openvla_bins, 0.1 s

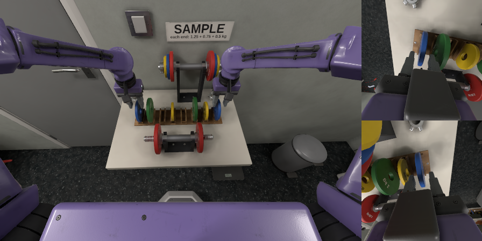R 172 -78 620, 0 55 84, 100 -2 2, 38. L -194 -70 612, 0 54 84, 100 -2 1, 38. Base. Head 0 57. Camera 1439, 0 -54 -84

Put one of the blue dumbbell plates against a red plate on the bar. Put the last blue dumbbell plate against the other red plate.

128 128 128 128 128 128 103 128 128 128 128 128 128 103 128 128 128 128 128
